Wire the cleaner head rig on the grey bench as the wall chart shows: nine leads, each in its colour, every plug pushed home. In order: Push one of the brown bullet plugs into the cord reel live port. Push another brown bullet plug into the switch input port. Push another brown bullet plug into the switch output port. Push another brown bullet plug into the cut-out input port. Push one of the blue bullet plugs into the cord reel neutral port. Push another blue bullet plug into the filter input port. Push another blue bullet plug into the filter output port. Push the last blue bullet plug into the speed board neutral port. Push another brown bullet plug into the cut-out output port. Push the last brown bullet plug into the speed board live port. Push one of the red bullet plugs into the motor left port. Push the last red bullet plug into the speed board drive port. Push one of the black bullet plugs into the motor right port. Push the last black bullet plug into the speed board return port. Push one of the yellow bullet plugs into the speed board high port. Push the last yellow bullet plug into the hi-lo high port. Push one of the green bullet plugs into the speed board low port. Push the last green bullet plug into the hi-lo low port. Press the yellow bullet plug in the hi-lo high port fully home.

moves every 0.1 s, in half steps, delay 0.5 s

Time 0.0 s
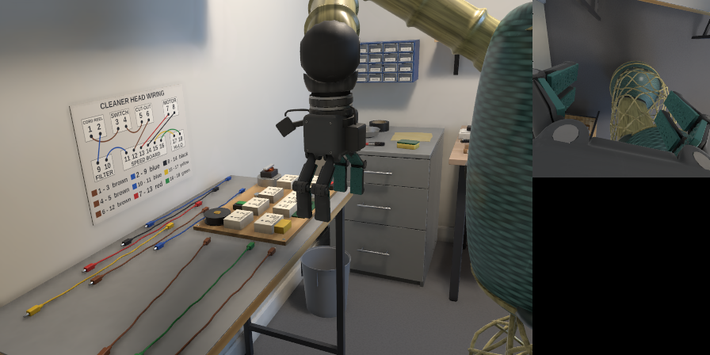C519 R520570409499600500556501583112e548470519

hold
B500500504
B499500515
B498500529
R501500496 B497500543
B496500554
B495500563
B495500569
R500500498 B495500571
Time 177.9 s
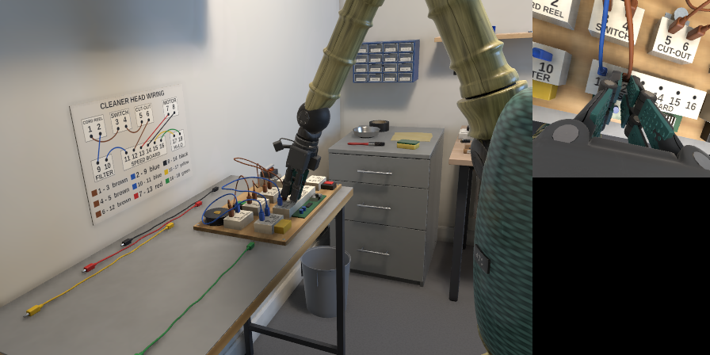C519 R509613541472595515545499589011e576455498

R500496500
hold
R500496500
hold
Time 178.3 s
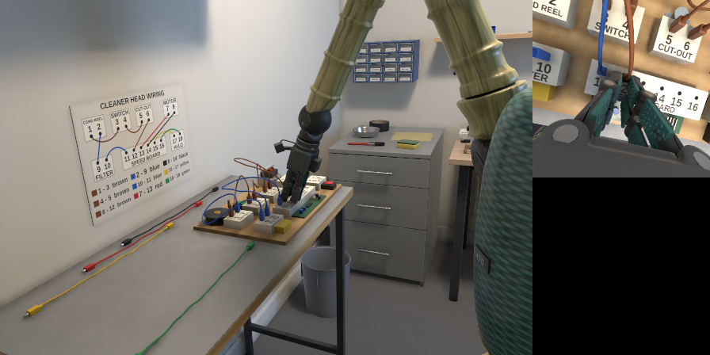C519 R509613541470594516546499589011e577455499

hold
R500498500500500500514
R499500498500500500510
hold
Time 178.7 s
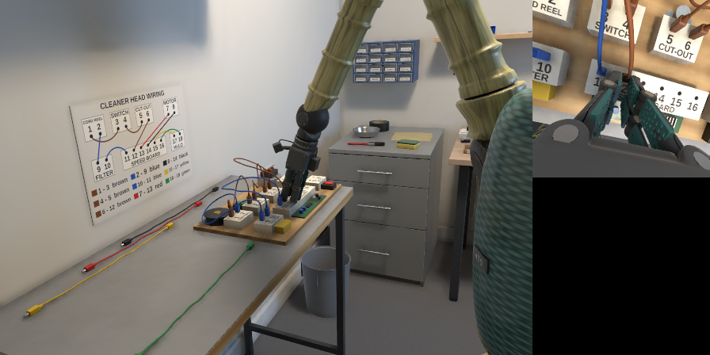C519 R509613541473595515545499589011e576455498

hold
hold
hold
hold
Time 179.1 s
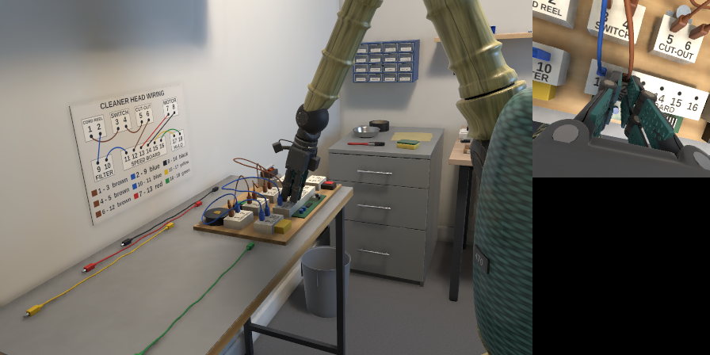C519 R509613541473595514545500589023e576455498

R509478496
R516452491500500500509
R519426489500498500500
R516410491499492496500
R512400499495480486500e547478421
R506394505492468479500e516488411
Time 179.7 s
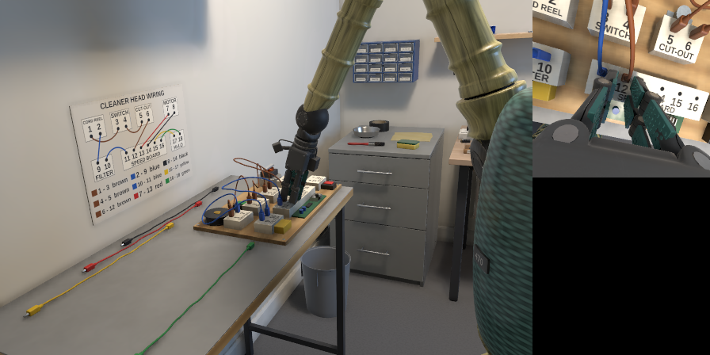C519 R509612541473595514545500589021e578454497

R499398506492460474500e500496434
R494412509492458471500e489502466
R479430512493456469500e456512472
R460448506497456468500e432520479
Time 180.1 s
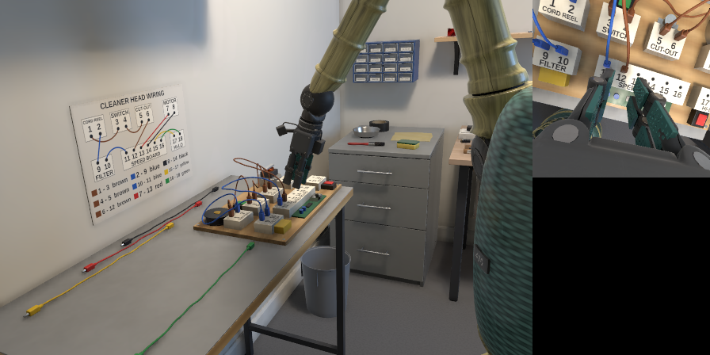C519 R513595539474596513541499591030e591448483

R434470497500456468500e419524496
R421486495503456469500
R413496495505456469500
R407498492507456471500
